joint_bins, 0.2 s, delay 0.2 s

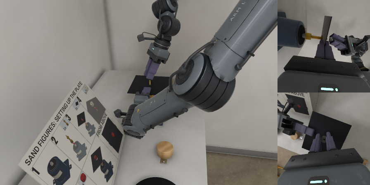R joints 63 39 -103 114 -44 -44 -65, 405 -91 215, 36 21 -91, 50 -86 0, 21. L joints 31 19 -77 50 -22 61 -73, 404 -33 168, 0 -100 7, 0 7 100, 6. Torso joints 633. Base. Camera 244 750 640, 21 -83 -51, -98 -21 -5

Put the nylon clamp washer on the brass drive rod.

128 128 128 127 129 128 127 0 128 128 128 128 128 128 128 0 128 128 128 128
